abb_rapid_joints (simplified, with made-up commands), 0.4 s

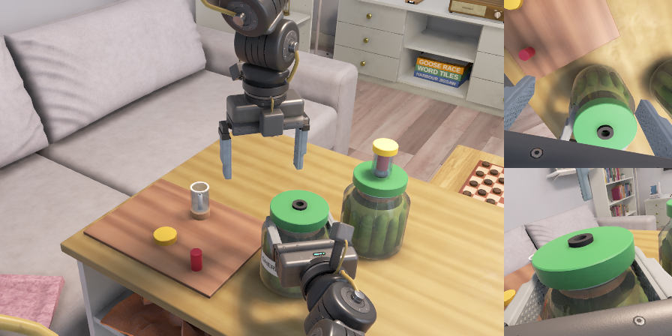R joints 52 13 -95 63 21 18 -118, 630 92 870, 42 91 0, 91 -42 0, 83. L joints 106 11 -129 76 -59 23 -134, 616 173 939, 1 0 -100, 94 -34 1, 109. Torso joints 745. Camera 132 -455 1429, 50 68 -53, 81 -58 2
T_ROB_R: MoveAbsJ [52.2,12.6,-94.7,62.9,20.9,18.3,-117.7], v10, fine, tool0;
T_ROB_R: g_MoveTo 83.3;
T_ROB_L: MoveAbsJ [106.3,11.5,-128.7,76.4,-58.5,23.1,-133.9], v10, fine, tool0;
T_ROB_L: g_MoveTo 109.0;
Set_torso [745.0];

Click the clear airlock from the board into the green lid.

T_ROB_R: MoveAbsJ [52.1,12.4,-94.7,62.5,20.9,18.7,-117.7], v10, fine, tool0;
T_ROB_R: g_MoveTo 73.3;
T_ROB_L: MoveAbsJ [103.2,25.4,-126.7,82.4,-60.5,15.8,-133.5], v300, fine, tool0;
